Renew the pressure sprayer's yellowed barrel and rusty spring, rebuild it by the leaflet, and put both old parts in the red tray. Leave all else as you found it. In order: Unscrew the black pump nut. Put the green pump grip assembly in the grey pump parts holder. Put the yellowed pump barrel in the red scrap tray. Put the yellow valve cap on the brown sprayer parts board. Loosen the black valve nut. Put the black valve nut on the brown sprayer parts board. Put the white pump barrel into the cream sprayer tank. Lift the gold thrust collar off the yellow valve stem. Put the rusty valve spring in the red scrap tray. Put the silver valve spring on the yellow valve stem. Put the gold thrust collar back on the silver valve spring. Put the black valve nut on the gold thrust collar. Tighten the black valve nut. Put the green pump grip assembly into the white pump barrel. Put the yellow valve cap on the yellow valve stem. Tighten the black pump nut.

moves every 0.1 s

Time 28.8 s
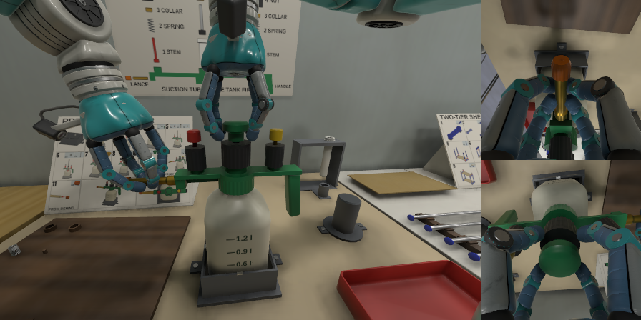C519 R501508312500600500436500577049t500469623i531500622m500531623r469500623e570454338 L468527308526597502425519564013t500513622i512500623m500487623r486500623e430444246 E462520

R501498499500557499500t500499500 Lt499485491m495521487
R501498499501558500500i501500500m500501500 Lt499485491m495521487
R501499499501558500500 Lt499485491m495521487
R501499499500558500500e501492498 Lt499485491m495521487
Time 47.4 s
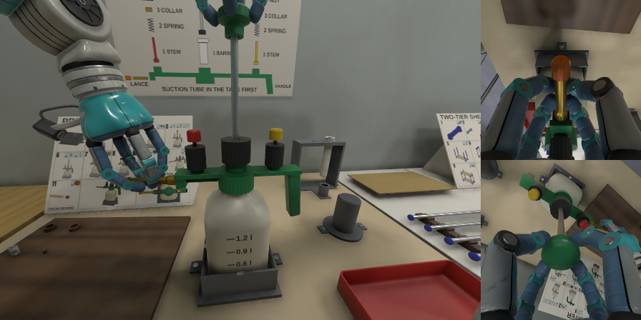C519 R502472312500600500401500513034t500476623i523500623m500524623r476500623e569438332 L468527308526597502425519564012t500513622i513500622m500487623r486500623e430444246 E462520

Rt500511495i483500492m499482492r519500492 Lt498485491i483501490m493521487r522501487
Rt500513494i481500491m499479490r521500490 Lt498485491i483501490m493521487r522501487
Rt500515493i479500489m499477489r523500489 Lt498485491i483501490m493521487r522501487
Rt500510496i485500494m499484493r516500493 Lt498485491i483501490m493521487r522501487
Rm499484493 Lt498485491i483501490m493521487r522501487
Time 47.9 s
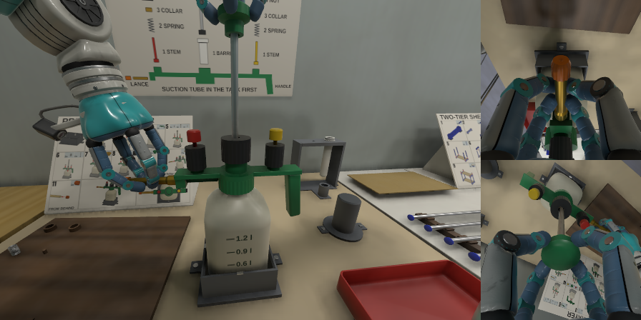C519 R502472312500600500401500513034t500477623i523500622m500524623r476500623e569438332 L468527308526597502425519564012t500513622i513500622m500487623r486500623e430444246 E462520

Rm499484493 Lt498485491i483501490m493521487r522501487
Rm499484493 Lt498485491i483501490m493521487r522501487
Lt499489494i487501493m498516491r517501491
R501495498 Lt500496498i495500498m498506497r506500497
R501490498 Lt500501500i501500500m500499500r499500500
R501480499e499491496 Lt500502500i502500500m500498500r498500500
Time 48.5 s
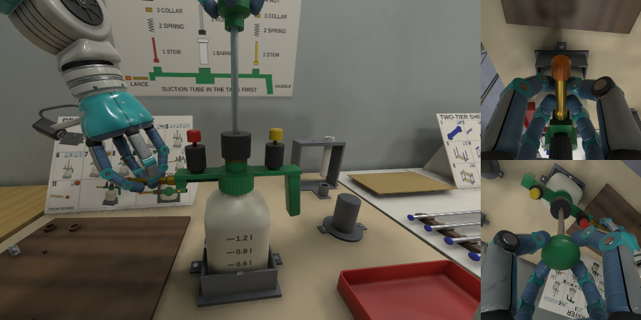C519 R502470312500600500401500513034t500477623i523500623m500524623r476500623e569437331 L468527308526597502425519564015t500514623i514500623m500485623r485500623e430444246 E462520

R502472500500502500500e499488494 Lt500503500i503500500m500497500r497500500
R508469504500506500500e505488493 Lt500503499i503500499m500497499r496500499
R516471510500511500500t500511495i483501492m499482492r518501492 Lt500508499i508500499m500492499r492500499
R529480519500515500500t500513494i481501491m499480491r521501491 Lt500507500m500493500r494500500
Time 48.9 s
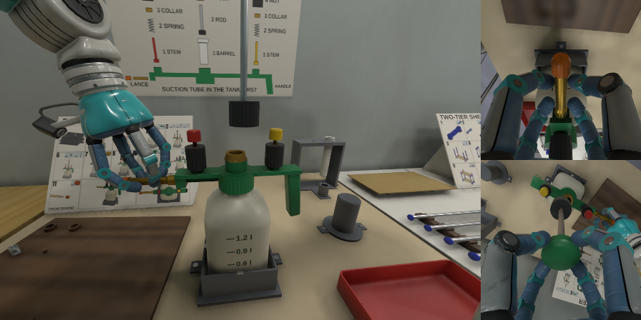C519 R506458315500600500403500524034t500477623i523500623m500524623r476500623e571432329 L469527308526597502425519564028t500521622i520500622m500480622r479500622e430444246 E462520

R540491526500518500500t500515493i479501489m499477489r523501489 L500497499
R546506531500521500500m499477489 L500488499i502500501
R547517531501524500500m499477489e550514491 L501477499
R546527529500525499500i479501490m499478489e550515487 L499467498501502502500
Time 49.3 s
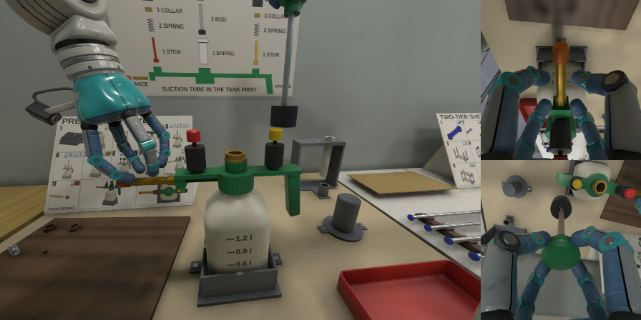C519 R526462328500600500416500554033t500477622i523500622m500524623r476500623e590437326 L468521308525597502425518564034t500524623i524500623m500476623r477500623e430441245 E462520

R544533528500526500500m499478489 L495460496501505505500
R543535528500526500500m499478489 L483456492501508509500e505470486
R542535528501526500500m499478489 L470456487500511512500
R542535528501527499500i479501490m499478489 L460460482500511512500
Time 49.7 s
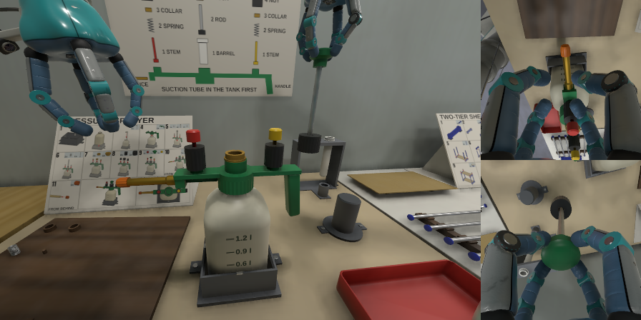C519 R544478341500600500443500582033t500477622i523500622m500524623r476500623e608444319 L459503304512599501432507573034t500524623i523500623m500476623r477500623e430429239 E462520

R542535527500527499500i479501490m499478489 L456468480500510511500
R542535528500527500500i479501490m499478489r523501489 L460476483499508509500
R543535529501526500500i479501490m499478489r523501489 L470482487499506506500
R543535529501525500500i479501490m498478489r523501489 L484489493499503503500
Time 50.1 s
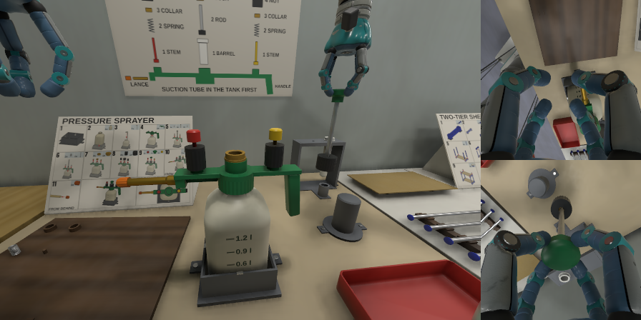C519 R562494354500600500480500598033t500477622i523500622m500524623r476500623e619448311 L443493298501600500440500580034t500524623i523500623m500476623r477500623e425421230 E462520

R542534527500523500500i479501490m498478489r523501489
R540533526500521500500i479501490m498478489r523501489
R536529524501518500500i479501490m498478489r523501489
R528522518501513500500i479501490m498478489r523501489
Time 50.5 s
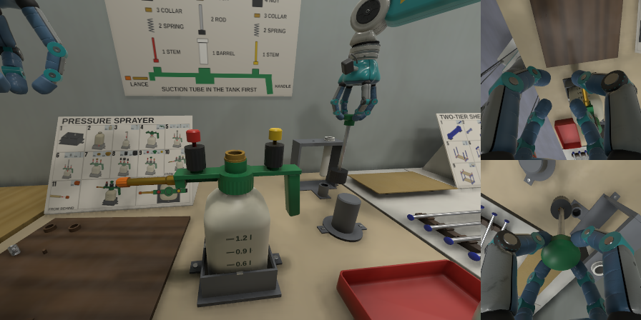C519 R578508365500600500509500600033t500477622i523500622m500524623r476500623e622449307 L443493298500600500440501580034t500524623i523500623m500476623r477500623e424421230 E462520

R519514512501508500500i479501490m498478489r523501489
R510507506i479501490m498478489r523501489
R503501502500501500500i479501490m498478489r523501489
Ri479501490m498478489r523501489
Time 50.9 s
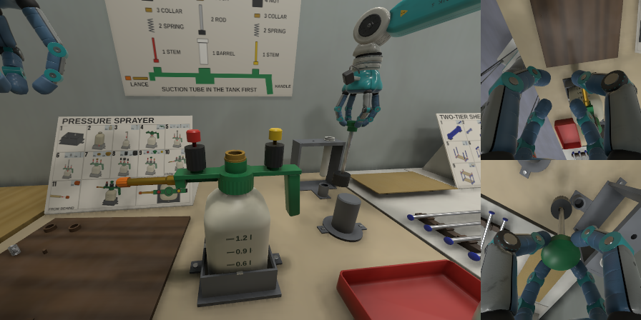C519 R582512367500600500514500599033t500477622i523500622m500524623r476500623e622450307 L443493298500600500440501580034t500524623i523500623m500476623r477500623e424421230 E462520

Ri479501490m498478489r523501489
R500498499i479501490m498478489r523501489
Ri479501490m498478489r523501489
Ri479501490m498478489r523501489 L500499499
Ri479501490m498478489r523501489 L500500499
Ri479501490m498478489r523501489
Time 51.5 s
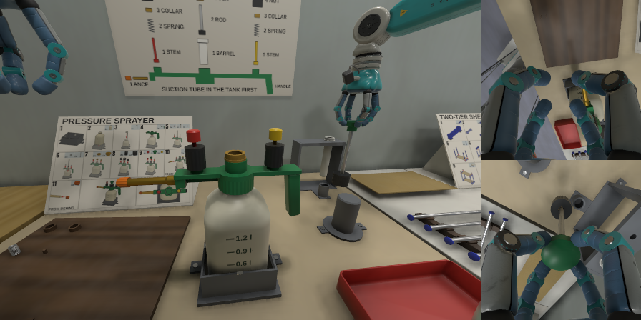C519 R582512367500600500514500599033t500477622i523500622m500524623r476500623e622450307 L443493298500600500440501580034t500524623i523500623m500476623r477500623e424421230 E462520

Ri479501490m498478489r523501489
Ri480501490m498478489r523501489
Ri480501490m498478489r523501489
R497499503i480501490m498478489r523501489
R492500511i479501490m498478489r523501489
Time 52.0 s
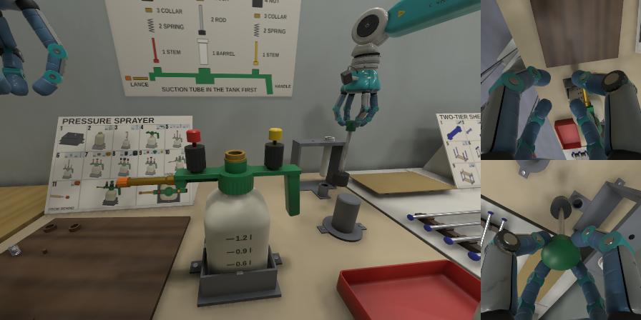C519 R581512368500600500514500599033t500477622i523500622m500524623r476500623e622450308 L443494298500600500440500580034t500524623i523500623m500476623r477500623e424421230 E462520

R488501517i479501490m498478489r523501489
R487503520i480501491m498478490r523501489
R489506516i480501491m498478490r523501489
R493509510i480501490m498478489r523501489
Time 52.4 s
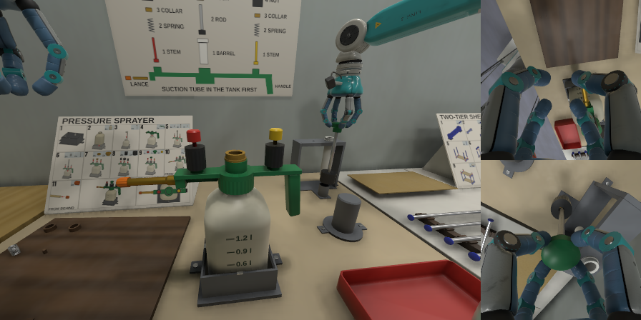C519 R576514376500600500514500599033t500477622i523500622m500524623r476500623e616452315 L443494298500600500440501580034t500524623i523500623m500476623r477500623e424421230 E462520

R497509505i479501490m498478489r523501489
R499504501i479501490m498478489r523501489
Ri479501490m498478489r523501489
Ri479501490m498478489r523501489
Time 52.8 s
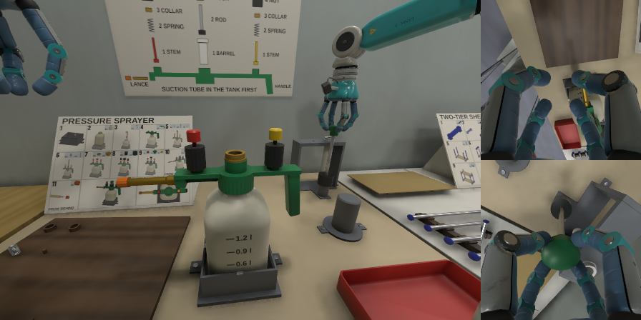C519 R575517377500600500514500599033t500477622i523500622m500524623r476500623e615453317 L443494298500600500440501580034t500524623i523500623m500476623r477500623e424421230 E462520

Ri479501490m497478489r523501489
Ri479501491m497478490r523501489
R501499499i479501491m497478490r523501489
R501501499i479501490m497478489r523501489
R500503499i479501490m497478490r523501489
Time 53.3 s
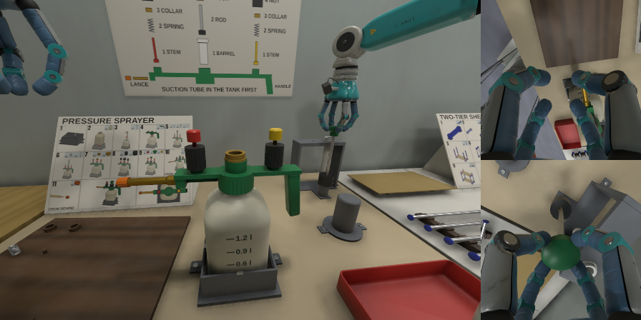C519 R575517377500600500514500599033t500477622i523500623m500524623r476500623e615453317 L443494298500600500440501580034t500524623i523500623m500476623r477500623e424421230 E462520

R500504500i479501490m497478490r523501489
R500504500i479501490m497478490r523501489
R501504499i479501490m497478489r523501489
R501504499i479501490m497478489r523501489
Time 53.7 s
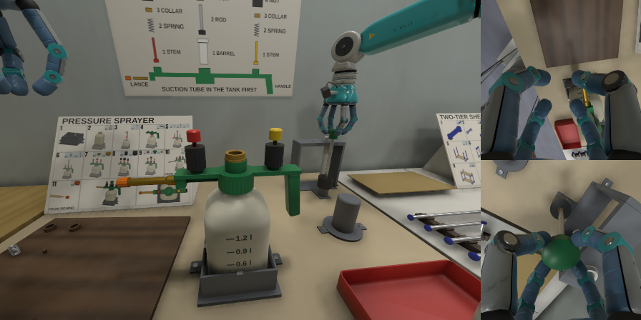C519 R575519377500600500514500599033t500477622i523500623m500524623r476500623e615453317 L443494298500600500440501580034t500524623i523500623m500476623r477500623e424421230 E462520

R501504499i479501490m497478490r523501489
R500504499i479501490m497478490r523501489
R500504499i479501490m497478490r523501489
R500503499i479501490m497478490r523501489
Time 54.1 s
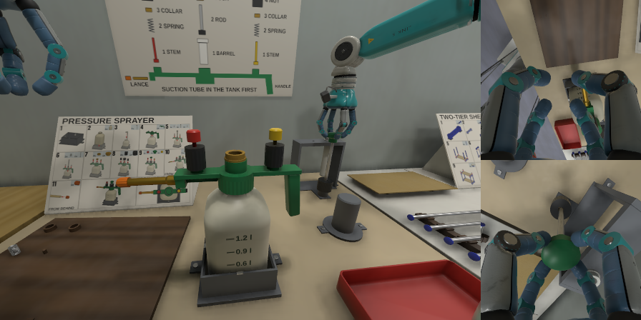C519 R575522377500600500514500599033t500477622i523500623m500524623r476500623e615454318 L443494298500600500440501580034t500524623i523500623m500476623r477500623e424421230 E462520

R500503499i479501490m497478490r523501489
R500504499i479501490m497478490r523501489
R501504500i479501490m497478490r523501489
R501504499i479501490m497478490r523501489
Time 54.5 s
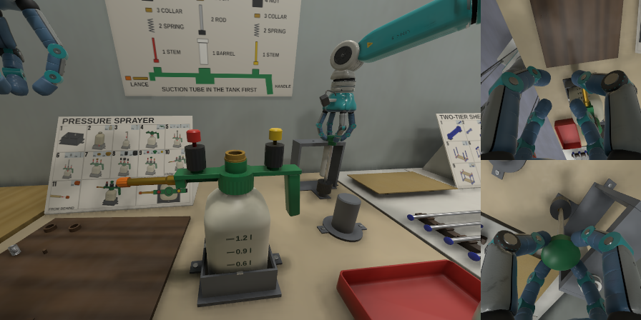C519 R575524377500600500514500599033t500477622i523500623m500524623r476500623e615454318 L443494298500600500440501580034t500524623i523500623m500476623r477500623e424421230 E462520

R501504499i479501490m497478490r523501489
R500505499i479501490m497478490r523501489e498498501
R500505500t500511495i485501493m497483493r518501492
R500503500t500510496i486501495m497484494r517501493
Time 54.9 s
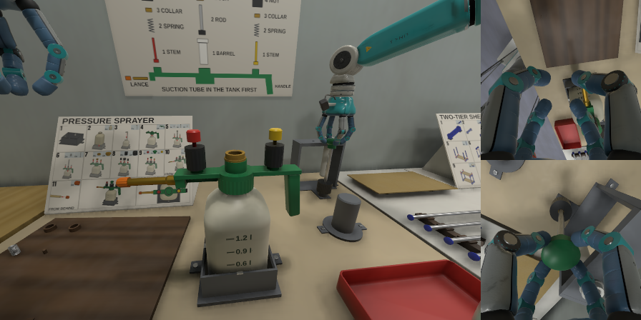C519 R575527377500600500514500599034t500477622i523500623m500524623r476500623e614454318 L443494298500600500440501580034t500524623i523500623m500476623r477500623e424421230 E462520

R501504499i486501495m497484494r517501493
R501503499i486501494m497484493r517501493
R500501499i486501494m497484493r517501493
R500500499t500511495i484501493m497483492r518501492
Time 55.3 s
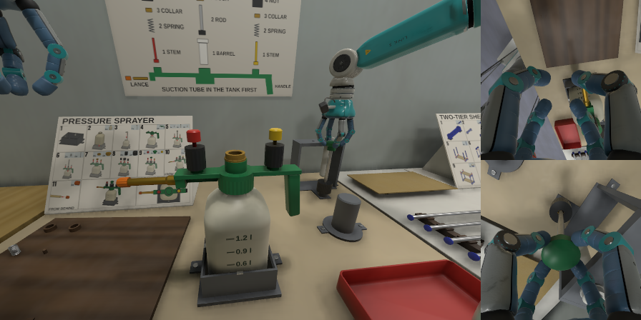C519 R575528377500600500514500599034t500477623i523500623m500524623r476500623e614454319 L443494298500600500440500580034t500524623i523500623m500476623r477500623e424421230 E462520

Ri485501493m497483492r518501492
Rt500512495i484501493m497482492r519501492
Rt500507497i490501496m498489496r512501495
Rt500501500i498500500m500498500r502500500
Rt500499500i501500500m500501500r499500500
Rt500498500i502500500m500502500r498500500
Rt500497500i503500500m500503500r497500500
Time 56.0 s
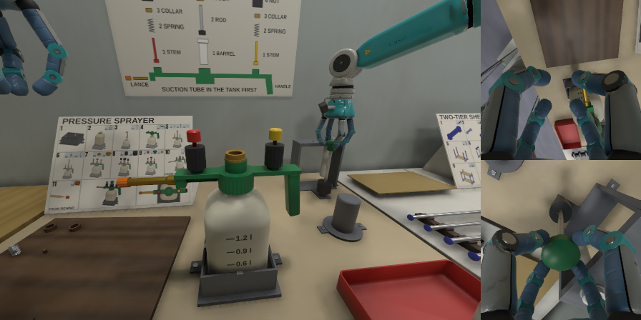C519 R575528377500600500514500599038t500475623i525500623m500526623r474500623e614454319 L443494298500600500440501580034t500524623i523500623m500476623r477500623e424421230 E462520

Rt500494500i507500500m500506500r494500500
Rt500494500m500506500r494500500
hold
hold
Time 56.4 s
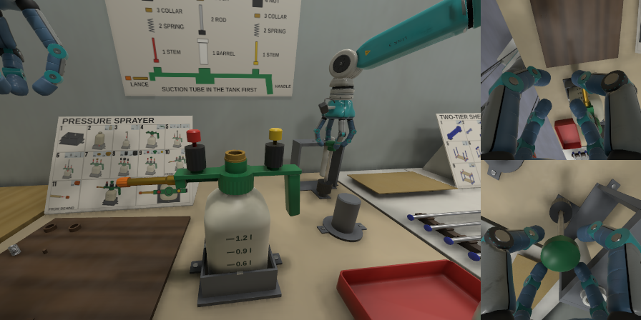C519 R575529377500600500514500599050t500468623i532500623m500532623r468500623e614455319 L443494298500600500440501580034t500524623i523500623m500476623r477500623e424421230 E462520

hold
R500495500
R500485500
R497477497500498500500
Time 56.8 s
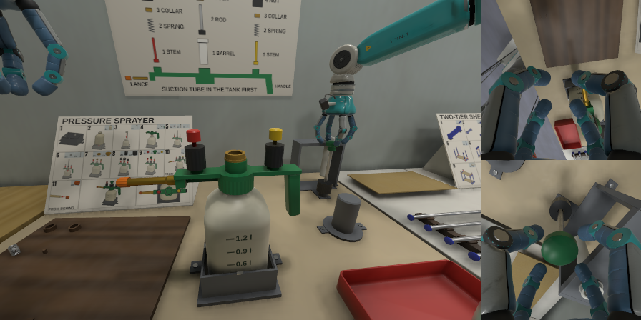C519 R575525377500600500514500599051t500468623i532500623m500532623r467500623e614454318 L443494298500600499440501580034t500524623i523500623m500476623r477500623e424421230 E462520

R490477489500494500500
R479479480500490500500
R467482470500487500500
R459485463500485500500
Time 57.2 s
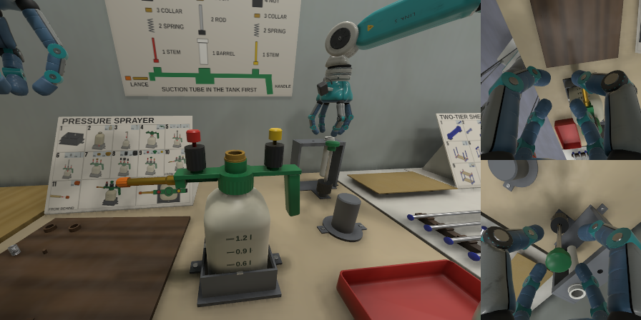C519 R564517367500600500498500600051t500468623i532500623m500533623r467500623e615452316 L443494298500600499440501580034t500524623i523500623m500476623r477500623e424421230 E462520

R457487461500484500500
R456487460500483500500
R456488460499482500500
R456487460499481500500e482496514
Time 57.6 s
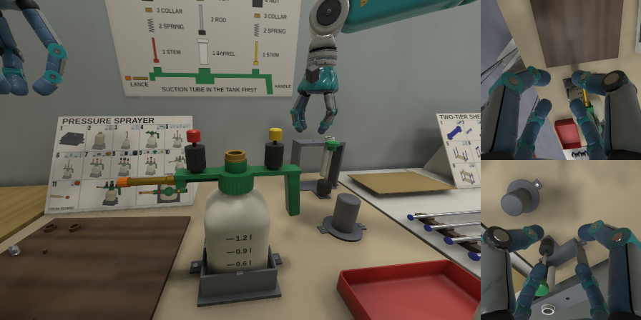C519 R545512350501600500472500596051t500468623i532500623m500533623r467500623e612451319 L443494298500600500440501580034t500524623i523500623m500476623r477500623e424421230 E462520

R456487460499480501500e477493515
R456487460500481501500e473495517
R456487460500481500500e467496519 L501499499
R456488460499481500500
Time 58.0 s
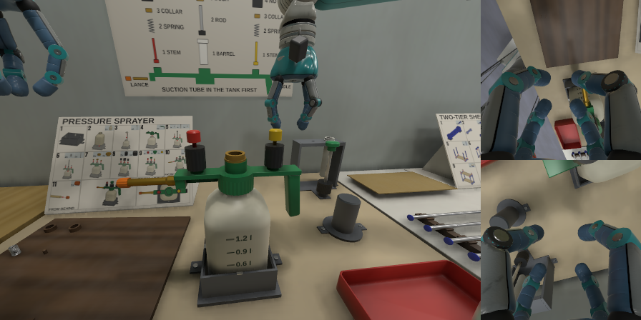C519 R525507333501600501445500584051t500468623i532500623m500533623r467500623e600449327 L443494298500600500440501580034t500524623i523500623m500476623r477500623e424421230 E462520

R456487460499482500500
R457487462500484500500
R460489463500486501500
R465492468500488501500e457494508
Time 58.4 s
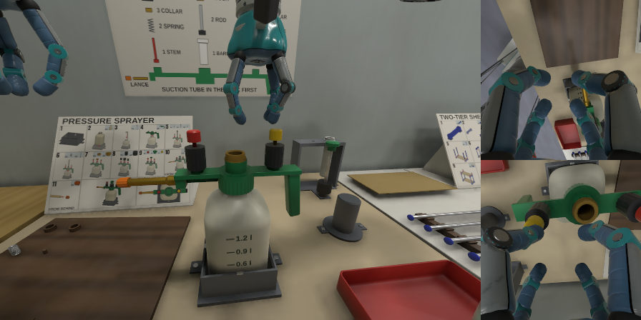C519 R507503317500600501428500569051t500468623i532500623m500533623r467500623e580447334 L443494298500600500440501580034t500524623i523500623m500476623r477500623e424421230 E462520

R474497476500490500500e466496505
R484501485499492500500e478500503
R494501493e491501501
hold
